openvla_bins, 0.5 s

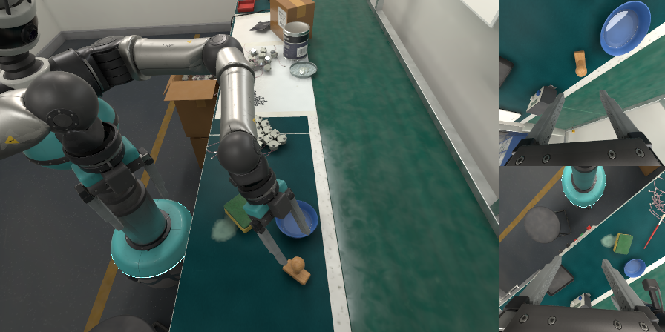R -193 73 488, 8 63 77, 74 -55 38, 80. L 88 155 548, 46 77 44, 65 -63 43, 69. Camera 685, -8 -63 -77

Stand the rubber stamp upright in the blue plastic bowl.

128 128 128 128 128 128 255 136 155 155 128 128 128 220
